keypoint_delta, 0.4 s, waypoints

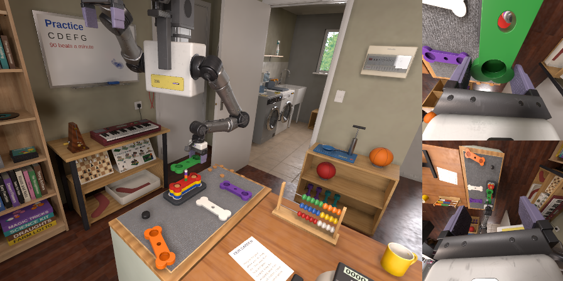R -321 -55 723, 0 100 0, -93 0 38, 94. L -43 558 1061, 1 100 0, -77 1 64, 75. Base. Camera 763, 2 39 92, 100 -6 0

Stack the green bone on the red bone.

R500501500500500499500500499 L490510507508501494490501508 B500500500
